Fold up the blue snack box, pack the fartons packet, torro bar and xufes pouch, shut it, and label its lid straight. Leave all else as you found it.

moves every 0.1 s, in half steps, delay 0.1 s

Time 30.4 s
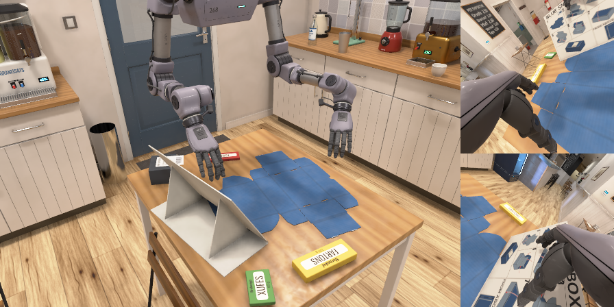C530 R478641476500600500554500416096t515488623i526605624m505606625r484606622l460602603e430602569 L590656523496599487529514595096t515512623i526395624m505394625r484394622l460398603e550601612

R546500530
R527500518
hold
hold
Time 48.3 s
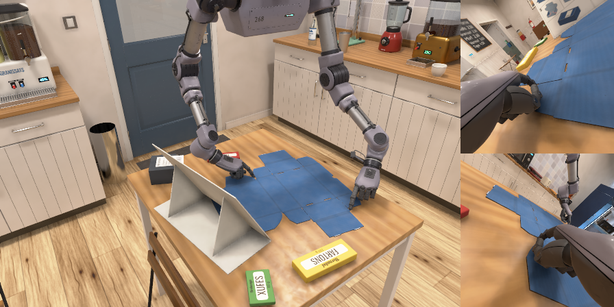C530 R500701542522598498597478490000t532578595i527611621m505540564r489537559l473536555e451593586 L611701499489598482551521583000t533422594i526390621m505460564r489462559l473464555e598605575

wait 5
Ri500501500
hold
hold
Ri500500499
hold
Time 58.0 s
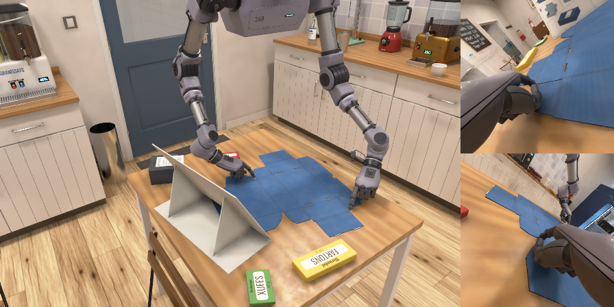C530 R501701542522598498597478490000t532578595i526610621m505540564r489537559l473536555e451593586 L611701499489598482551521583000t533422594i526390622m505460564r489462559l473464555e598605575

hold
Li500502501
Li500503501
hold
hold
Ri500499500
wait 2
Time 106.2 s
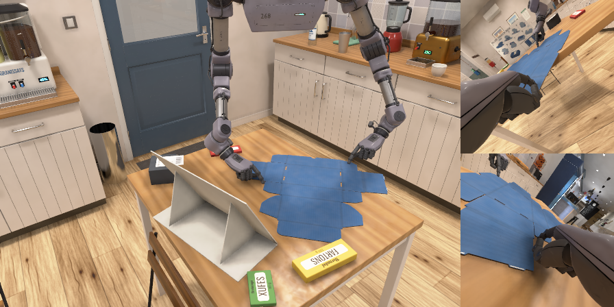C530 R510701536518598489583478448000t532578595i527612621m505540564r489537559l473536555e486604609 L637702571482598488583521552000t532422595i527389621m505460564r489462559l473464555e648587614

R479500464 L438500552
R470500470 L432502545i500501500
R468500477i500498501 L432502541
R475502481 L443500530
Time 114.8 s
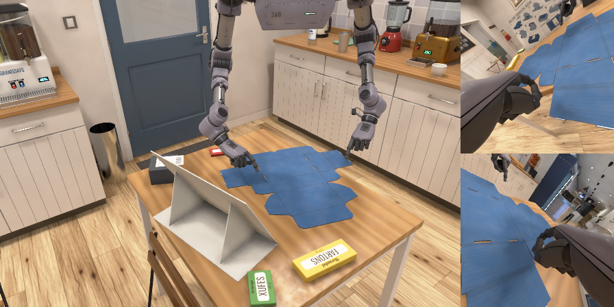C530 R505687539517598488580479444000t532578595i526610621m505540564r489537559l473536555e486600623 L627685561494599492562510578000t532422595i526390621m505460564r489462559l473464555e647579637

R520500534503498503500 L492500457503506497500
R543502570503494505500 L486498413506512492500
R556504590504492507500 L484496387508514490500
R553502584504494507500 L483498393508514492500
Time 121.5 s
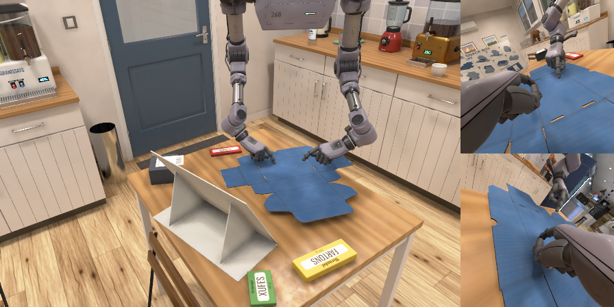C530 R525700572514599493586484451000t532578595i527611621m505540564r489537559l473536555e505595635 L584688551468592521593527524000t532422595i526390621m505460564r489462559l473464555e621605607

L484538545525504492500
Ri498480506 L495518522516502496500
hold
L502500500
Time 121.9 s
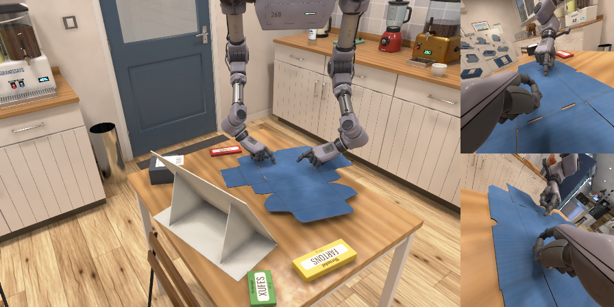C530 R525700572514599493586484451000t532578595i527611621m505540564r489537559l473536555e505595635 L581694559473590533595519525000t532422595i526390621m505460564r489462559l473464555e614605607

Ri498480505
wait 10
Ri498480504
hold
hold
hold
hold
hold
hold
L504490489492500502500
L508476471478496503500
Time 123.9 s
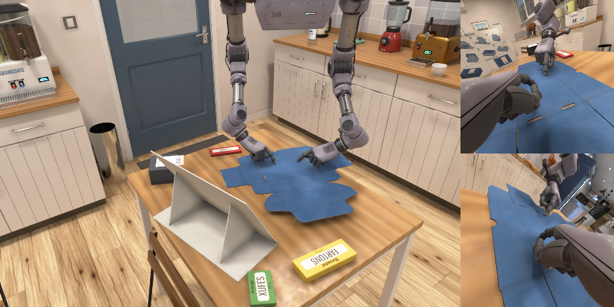C530 R526700572514599493586484451000t532578595i526610621m505540564r489537559l473536555e505595635 L582694559473590533595519525000t532422595i526390621m505460564r489462559l473464555e614605607

Ri498479505 L517470451471494507500
L526476436474494510500
L535488424484496510500
Ri498479506 L542504424493498506500
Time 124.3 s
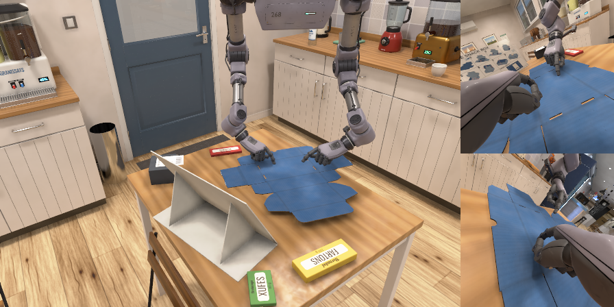C530 R526700572514599493586484451000t532578595i526610621m505540564r489537559l473536555e505595635 L585689548467593516593528524000t532422595i526390621m505460564r489462559l473464555e620604608

L535510440
L519506469
L505502495
hold
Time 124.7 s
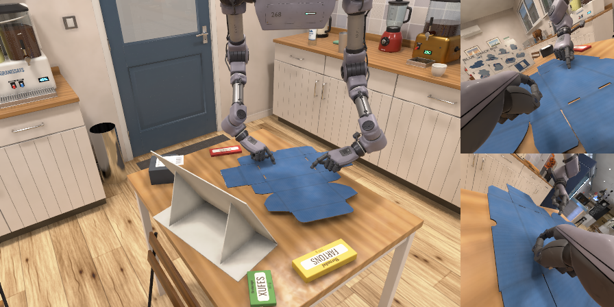C530 R526700572514599493586484451000t532578595i526610622m505540564r489537559l473536555e505595635 L591690538466593514592530524000t532422595i526390621m505460564r489462559l473464555e626606598

Ri498480505
hold
hold
L498502500
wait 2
Ri498480504 L500500500
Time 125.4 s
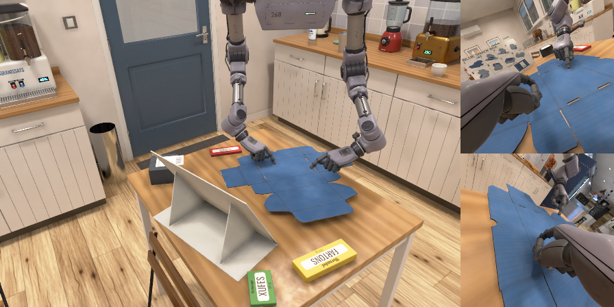C530 R526700572514599493586484451000t532578595i526610622m505540564r489537559l473536555e505595635 L591691538466593514592530524000t532422595i526390621m505460564r489462559l473464555e625606598

hold
R497516503 L508500500498500499500
R496498499507496513500 L546498505493498497500
R494480499510492514500 L591498509488494495500
R494470508511488512500i498482504 L614496514484492493500
R492468516511486510500i499493502 L620498519482492494500
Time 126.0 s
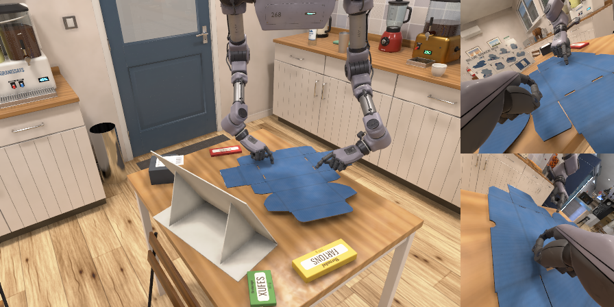C530 R525698571512599496588488454000t532578595i525599624m505540564r489537559l473536555e507594636 L599690539468594510592529524000t532422595i526390621m505460564r489462559l473464555e632604600

R490474527510486506500i501512498 L614502529482494494500
R488482536509486504500i502516496 L602504542484494492500
R485488542509484504500i502516496 L573504573482492492500
R486492546509484504500i501509497 L532504599482492492500
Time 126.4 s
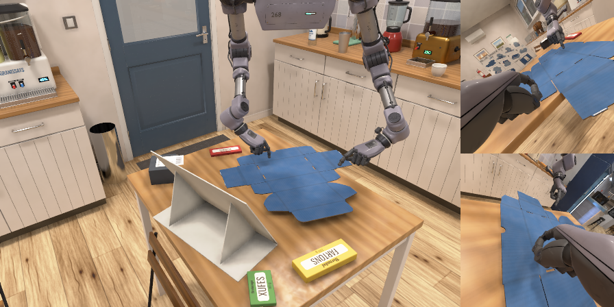C530 R523692577508600503592494462000t532578595i526601624m505540564r489537559l473536555e508592639 L623690544473596497593527525000t532422595i526390621m505460564r489462559l473464555e651595606

R486496546509486504500 L490506613482492492500
R486500546509486504500 L454506601484492493500
R488504544509486502500 L420508572486494495500
R490508545509486502500 L400510536491496496500
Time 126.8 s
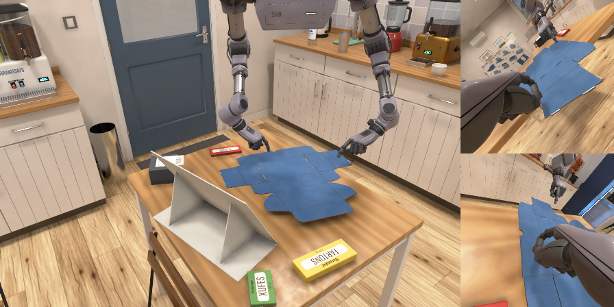C530 R520691587504599510596499472000t532578595i526610621m505540564r489537559l473536555e507589642 L624691564478596483593526528000t532422595i526390621m505460564r489462559l473464555e654586623

R492510545509484502500 L384512505
R492510543507486503500 L384512486
R496506526504490501500 L386514469
R498502509502496501500 L392514460
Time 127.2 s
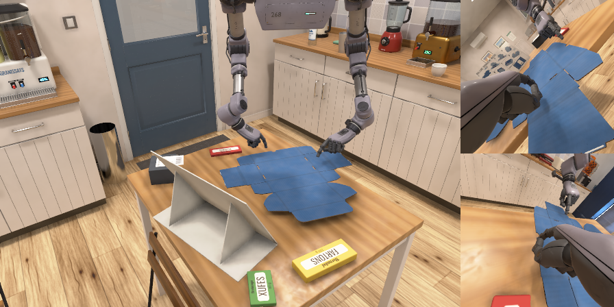C530 R518693596501599516598501482000t532578595i526610621m505540564r489537559l473536555e506588644 L602693567481596479593525528000t532422595i526390621m505460564r489462559l473464555e633590632

L400514443
L415514434
L450508454
L481502482
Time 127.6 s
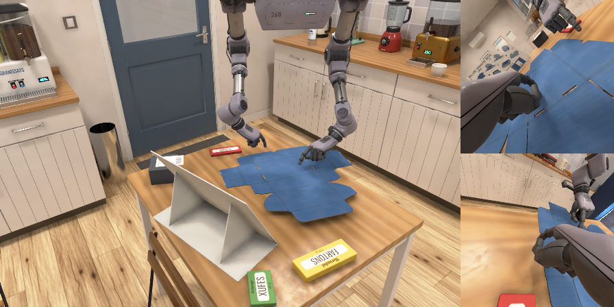C530 R518693597500599517599502484000t532578595i526610621m505540564r489537559l473536555e507588644 L581696557480596479593525528000t532422595i526390621m505460564r489462559l473464555e613597625

L502502501500500500500
hold
L500500498
R499500496500502500500 L505498495
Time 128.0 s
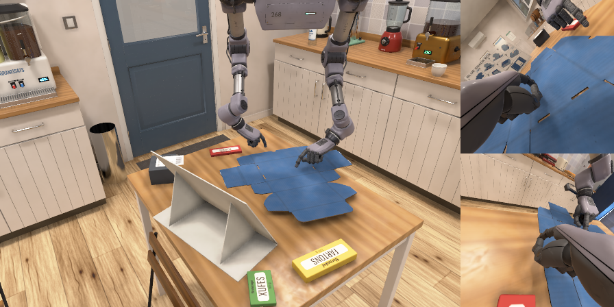C530 R518693597501599517599502484000t532578595i526610621m505540564r489537559l473536555e507588644 L579697554480596479593525528000t532422595i526390621m505460564r489462559l473464555e610598624

R502496481496508499500 L530488472509492502500
R504492464491516498500 L559476445519484504500
R507492453489520496500 L575470427524480505500
R507492453488520495500 L573472425524480505500
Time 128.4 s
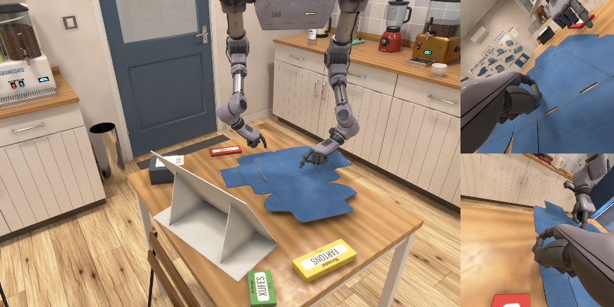C530 R518692594502599514598501478000t532578595i526610621m505540564r489537559l473536555e506588644 L585695549480597484591524535000t532422595i526390621m505460564r489462559l473464555e615599622

R508498455489520496500 L568478422524478505500
R510504455487520497500 L566482415524478505500
R513510452487520497500 L565486411523478503500
R514514454489520496500 L563488411523478503500
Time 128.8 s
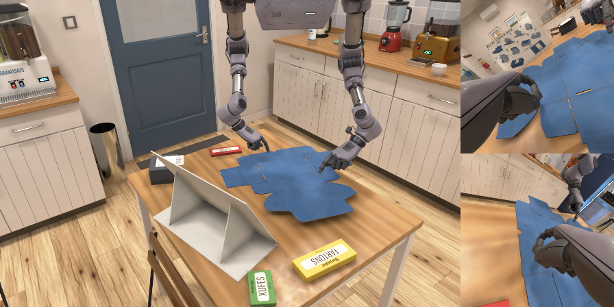C530 R520692584506600505593496465000t532578595i526610621m505540564r489537559l473536555e506589643 L599690533478597497583520552000t532422595i526390621m505460564r489462559l473464555e627602611

R516516453489522496500 L561488412524478505500
R517516457489520496500 L561490410522480505500
R510518473491512498500 L551502410517484502500
R502522491 L537520411513490501500
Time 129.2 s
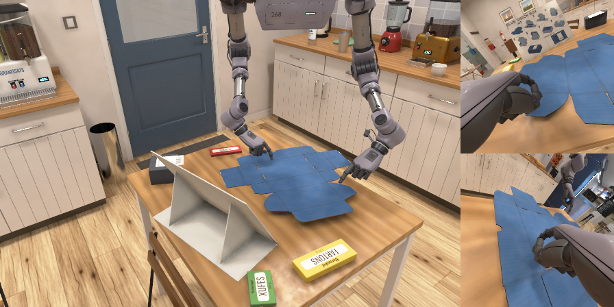C530 R524695574509600496587491452000t532578595i526610621m505540564r489537559l473536555e508592640 L612687516474596510574513566000t532422595i526390621m505460564r489462559l473464555e636604594

R500524498 L517552432506494501500
R500522500 L503572458
R499522502 L487558489
R499522502 L482526504
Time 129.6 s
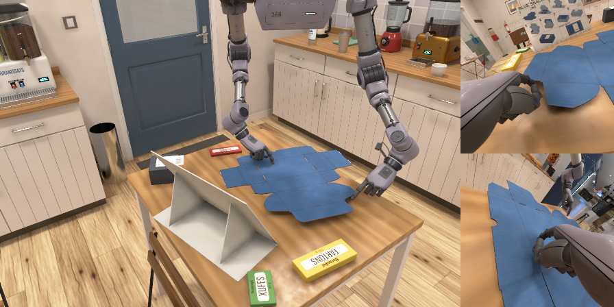C530 R524699572509599494586489450000t532578595i527611621m505540564r489537559l473536555e507594637 L616696502472595514570510571000t532422595i526390621m505460564r489462559l473464555e634605572

R502520501i500498501 L490508509
Ri499494503 L499502504
hold
Ri499492504
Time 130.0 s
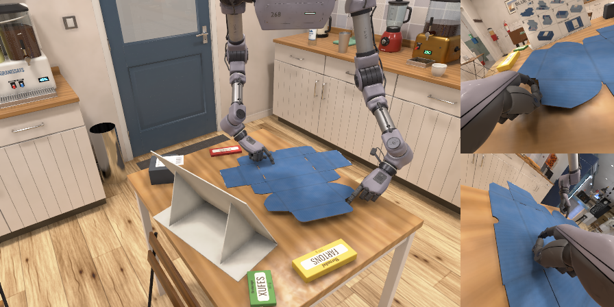C530 R523701572512599493586486451000t532578595i527615619m505540564r489537559l473536555e505594636 L613700502473595514570510571000t532422595i526390621m505460564r489462559l473464555e632605571

R504514501i499494503
Ri499493503
Ri499491504 L506498499
L508498498
Ri499490504
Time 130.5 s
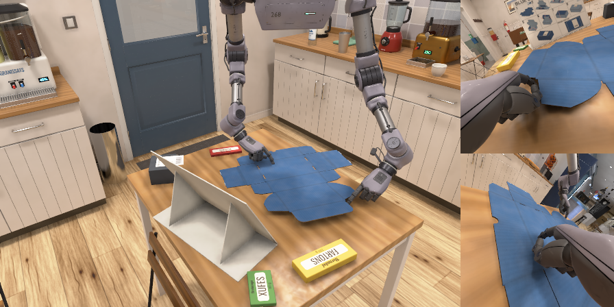C530 R524701572513599493586485451000t532578595i527615619m505540564r489537559l473536555e504594636 L614700502473595514570509571000t532422595i526390621m505460564r489462559l473464555e632605571

Ri499490504
Ri499489504
Ri499489504
Ri499488504 L500498500502500501500
Ri499487504 L493500504505502505500
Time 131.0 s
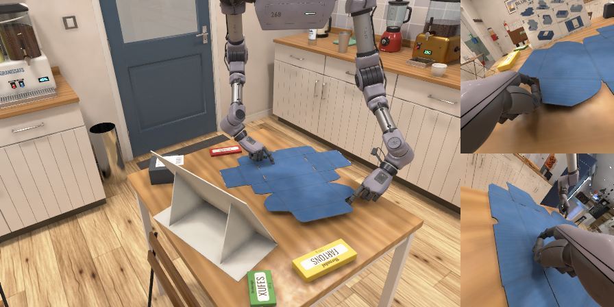C530 R524700572513599493586485451000t532578595i527613620m505540564r489537559l473536555e504594636 L614700502473595514570509571000t532422595i526390621m505460564r489462559l473464555e632605571

L487500507508502508500
Ri499486505 L483500508509500510500
L486492510509502510500
Ri499486505 L493472512513506511500
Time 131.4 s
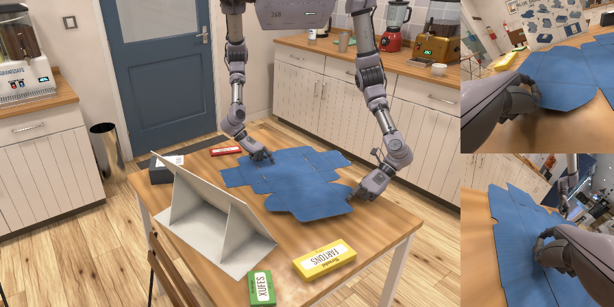C530 R524700572513599493586485451000t532578595i527613620m505540564r489537559l473536555e504594636 L611700504467592519570510571000t532422595i526390621m505460564r489462559l473464555e632605569

Ri498485505 L499454515513512511500
L499448515509516512500
Ri498485505 L499448515505522511500
L498444517500528510500
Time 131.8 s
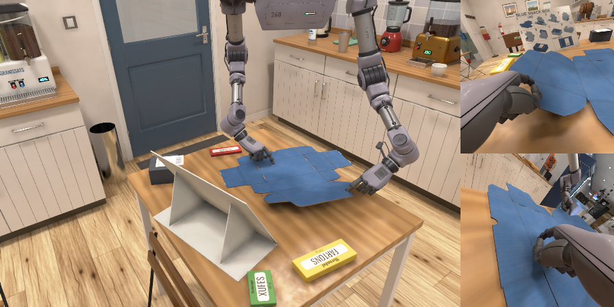C530 R524700572514599493586484451000t532578595i527612621m505540564r489537559l473536555e504594636 L610690506462588528574511566000t532422595i527389621m505460564r489462559l473464555e634605570

L493438522500532510500i500502501
L487430532498534511500
L487432534498530509500
L491460525499520504500
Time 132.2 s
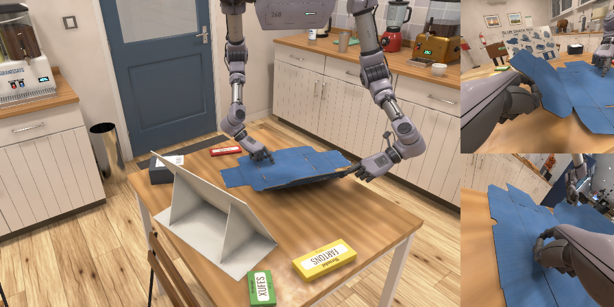C530 R524700572514599493586484451000t532578595i527611621m505540564r489537559l473536555e504594636 L609677511463586535586517549000t532422595i526391622m505460564r489462559l473464555e637604573

hold
L499500502500502502500
L499500502
Ri498485504
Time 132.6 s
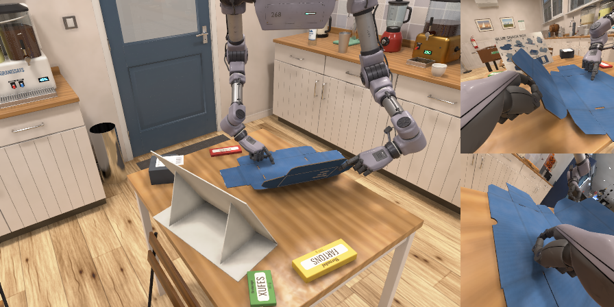C530 R524700572514599493586484451000t532578595i527611621m505540564r489537559l473536555e504594636 L608674513464585537588518544000t532422595i526391622m505460564r489462559l473464555e639604575

L496492509503504503500i500499499
Ri498484504 L490472527509510510500
Ri498484504 L482462545510516516500i500498499
L472472562505518519500
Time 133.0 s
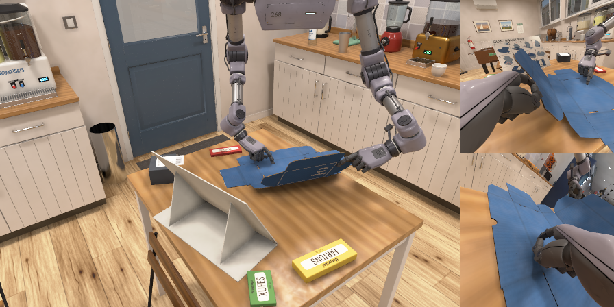C530 R524700572514599493586484451000t532578595i527611621m505540564r489537559l473536555e504594636 L607670517461582542589521541000t532422595i526392622m505460564r489462559l473464555e639604576

Ri498484504 L466492566498514519500
L462516566493510514500i500499500
Ri498483505 L459534561490508509500t500501501i500499500
Ri498482505 L456546556484506504500
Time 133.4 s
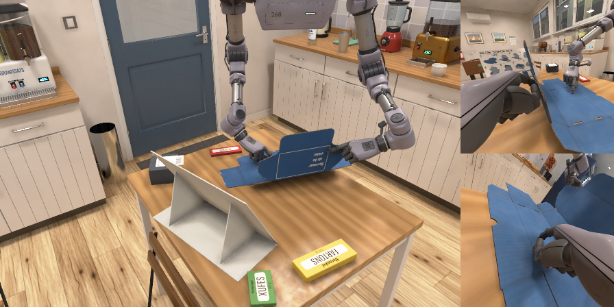C530 R524700572514599493586484451000t532578595i527611621m505540564r489537559l473536555e504594636 L600669529456579544589532532000t532421594i527388621m505460564r489462559l473464555e639604584

L458552549481504498500
Ri498482505 L460554547478500495500i500502501
L458554549475498489500i500503501
L457552553472496486500i500504502
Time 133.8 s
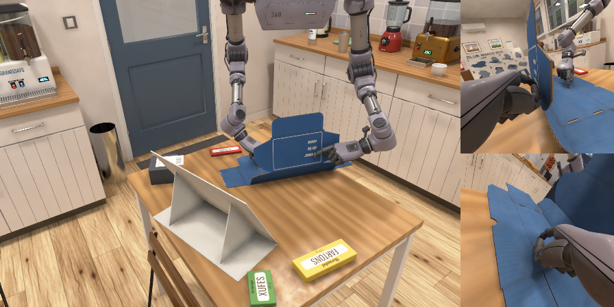C530 R524700572514599493586484451000t532578595i527611621m505540564r489537559l473536555e504594636 L591680539457584533590535527000t532422594i527387620m505460564r489462559l473464555e631606592

L458546559475496481500
Ri498482505 L466536566487500478500i500505502
L471532568501504479500
L478540563519506483500i500505501
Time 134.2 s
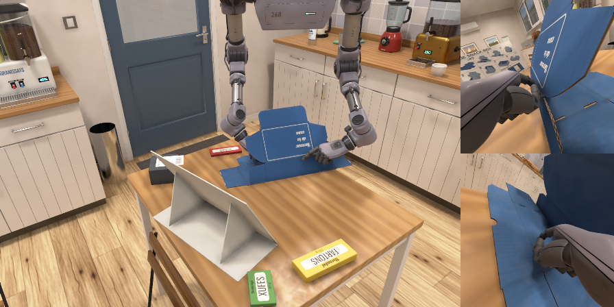C530 R524700572514599493586484451000t532578595i527611621m505540564r489537559l473536555e504594636 L583688550467592521593528525000t532422594i527389621m505460564r489462559l473464555e621605606

L485542551524506490500
Ri498481506 L492526529517504494500
hold
Li500505502
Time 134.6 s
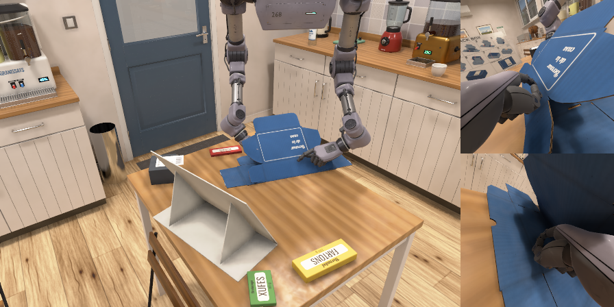C530 R525700572515599492586483451000t532578595i526609622m505540564r489537559l473536555e504594636 L582693556470590532594522527000t532422594i527387620m505460564r489462559l473464555e615605607

hold
Ri498484504
Li499508504
hold
Ri499485504 L492514520i499507503
Li499509504
hold
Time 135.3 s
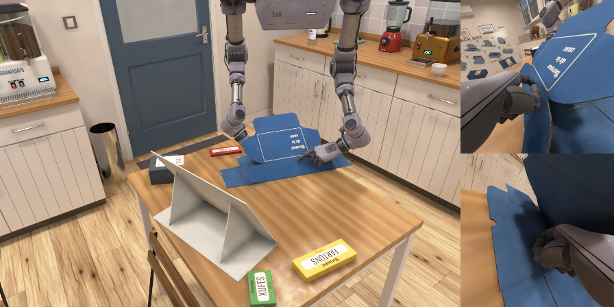C530 R525700572515599492586483451000t532578595i526609622m505540564r489537559l473536555e504594636 L582693557469590532593522528000t532422594i527387620m505460564r489462559l473464555e616605607

Ri499486503 Li499510504
Li499511504
hold
Li499511504
Li499512504
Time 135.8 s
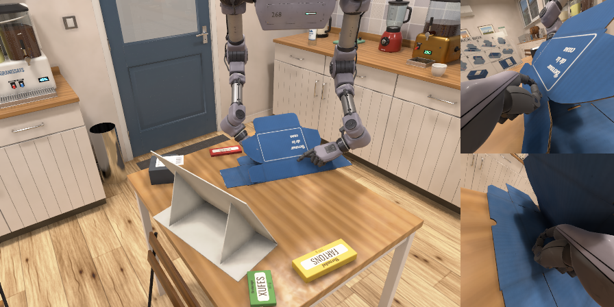C530 R525700572515599492586484451000t532578595i526610621m505540564r489537559l473536555e504594636 L581693557469589532593522528000t532422594i527388621m505460564r489462559l473464555e616605607

hold
hold
Li499512504
Li499512504
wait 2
L497508513496506493500i499512503
Ri499486505 L503494497482504494500
L512482474473502498500i499512503
L524482447474500502500i499511503
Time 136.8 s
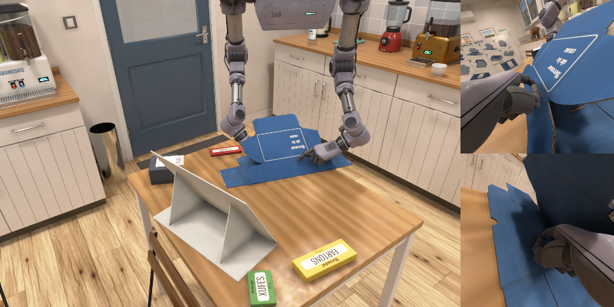C530 R524700572514599493586484451000t532578595i527612621m505540564r489537559l473536555e504594636 L581691555469591525593525526000t532422594i526392622m505460564r489462559l473464555e616604609

L535488424479498505500i499508502
Ri498485505 L542500418i500500501
L542508435i501493498
L526508461i501489497
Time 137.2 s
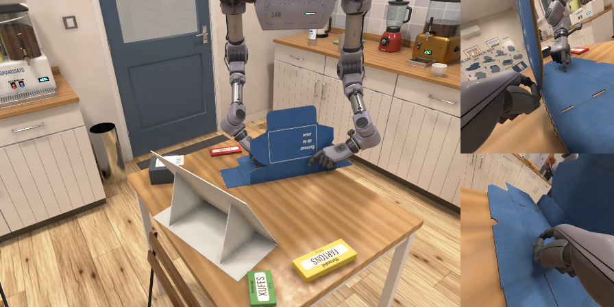C530 R524700572514599493586484451000t532578595i527611621m505540564r489537559l473536555e504594636 L588690541466593514592530524000t532422594i525400625m505460564r489462559l473464555e623605603

hold
Ri499486504
hold
Li500499500
Ri499485504
Ri498484504 L499502502
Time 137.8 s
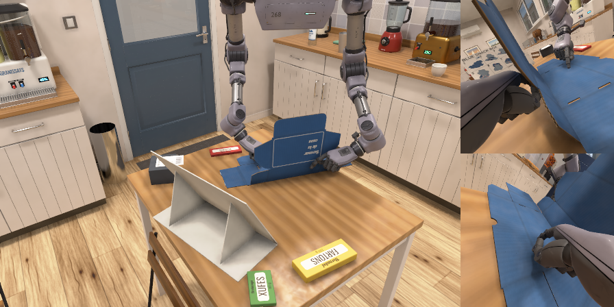C530 R524700572514599493586484451000t532578595i527611621m505540564r489537559l473536555e504594636 L590690538466593514592530524000t532422594i526390621m505460564r489462559l473464555e625606598

hold
Ri498483504
hold
hold
R499498502507494511500 L542500504493498497500
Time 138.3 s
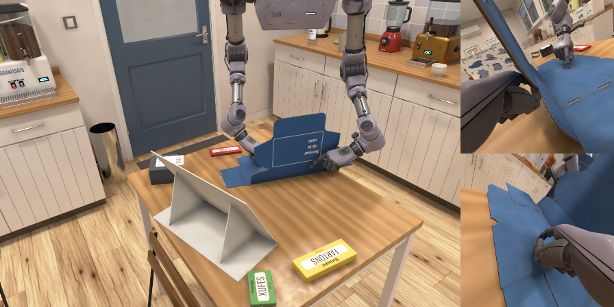C530 R524700572514599493586484451000t532578595i527611621m505540564r489537559l473536555e504594636 L590691538466593514592530524000t532422594i526390622m505460564r489462559l473464555e625606598

R498480500509490512500i498482505 L584498509488496495500t501501501
R498468509511488512500i498484504 L612496515484494493500
R494466518511486510500i499491502 L607498516485494495500t500500501
R488472529510484508500i501508499 L604502521485494495500t499500500
